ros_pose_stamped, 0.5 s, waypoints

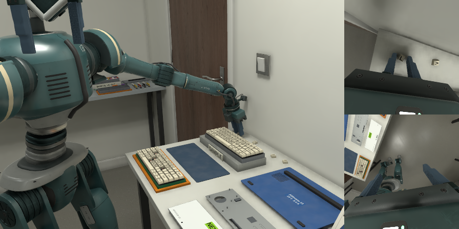R 330 -254 552, 0 0 -100, 0 -100 0, 110. L 426 698 24, 17 21 -96, 78 -63 0, 28. Base. Camera 751 -693 599, -41 86 -32, 91 41 -6
right_pose: {position: {x: 0.3296, y: -0.2540, z: 0.5516}, orientation: {x: -1.000, y: 0.000, z: 0.000, w: 0.000}}
right_gripper: {position: 0.1100}
left_pose: {position: {x: 0.4263, y: 0.6975, z: 0.0237}, orientation: {x: -0.894, y: -0.426, z: -0.125, w: 0.058}}
left_gripper: {position: 0.0281}
base: {forward: 0.0000, left: 0.0000, turn_left: 0.000}

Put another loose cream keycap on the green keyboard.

right_pose: {position: {x: 0.3298, y: -0.2539, z: 0.5513}, orientation: {x: -1.000, y: 0.000, z: 0.000, w: 0.000}}
left_pose: {position: {x: 0.4265, y: 0.6973, z: 0.0148}, orientation: {x: -0.894, y: -0.425, z: -0.128, w: 0.058}}
base: {forward: 0.0001, left: 0.0000, turn_left: 0.000}
